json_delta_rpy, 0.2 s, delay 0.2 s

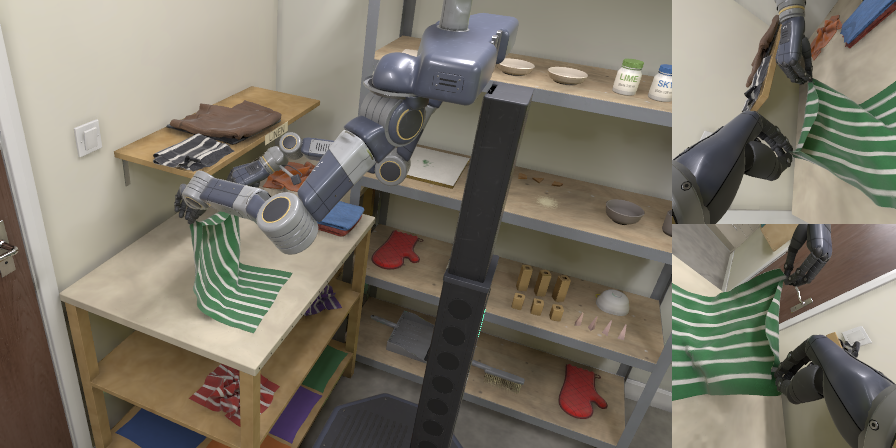R 594 -23 1019, 43 3 -90, 43 87 23, 0, tips 15 42 122, 21 50 125, 4 53 124, -13 48 122, -28 49 109. L 591 198 1071, 42 -4 -91, -40 89 -22, 0, tips 14 -41 122, 20 -54 125, 4 -53 124, -13 -49 122, -28 -51 109. Base. Camera -207 1261 1837, 30 -81 -50, -92 -39 7

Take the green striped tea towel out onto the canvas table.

{"right": {"position": {"x": 1.1, "y": 1.0, "z": -0.8}}, "left": {"position": {"x": 0.3, "y": 0.0, "z": 0.9}}}
